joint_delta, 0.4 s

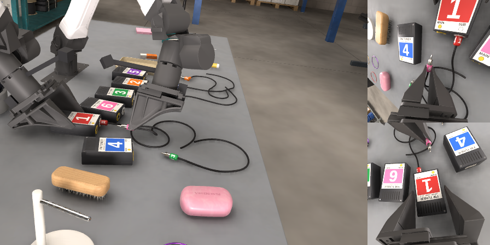R joints 85 8 135 27 129 -105, 223 -19 31, 64 8 -76, 13 -99 0, 68. L joints 33 32 92 41 60 42, 352 -17 35, -8 -54 -84, -11 84 -53, 10. Camera 513 -674 393, -7 89 -45, 98 14 12

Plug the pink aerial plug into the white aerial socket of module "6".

R497499502508502501505 L466486496563487426490
